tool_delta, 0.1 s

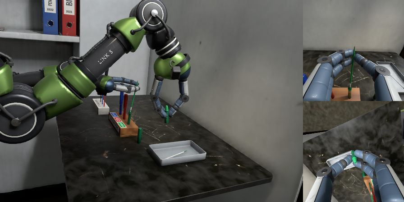R 60 202 597, 0 100 0, -99 0 -12, 0, tips 0 -9 146, 12 10 147, -12 5 145. L -42 216 876, 91 13 39, 38 6 -92, 0, tips 0 9 145, 12 -9 146, -12 -9 147. Base. Camera 1161, 3 29 96, 100 -9 0

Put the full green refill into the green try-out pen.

Rt500503498i500495498m500500500 L497501489501513500501t500497499i500503499m500504498 B500500500
